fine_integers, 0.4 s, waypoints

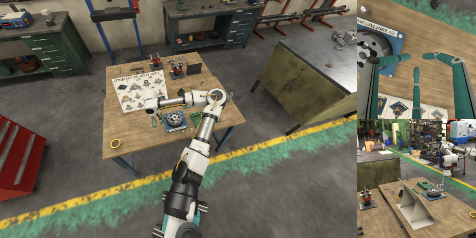R 334 -566 109, 0 0 -100, 94 33 0, 34, tips 0 -23 200, 20 12 199, -20 12 200. Base. Head -76 56. Camera 48 -80 987, 13 -54 -83, -97 -24 0
33447,-56599,10911,-18128,-25615,26,3381,0,-2325,19977,2012,1168,19906,-2022,1178,19955,0,0,0,-13253,9767

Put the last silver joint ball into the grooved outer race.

17544,-59725,6851,-11314,-29294,5,3390,0,-2320,19980,1951,1119,19919,-2026,1190,19949,-5,10,0,-13248,9768
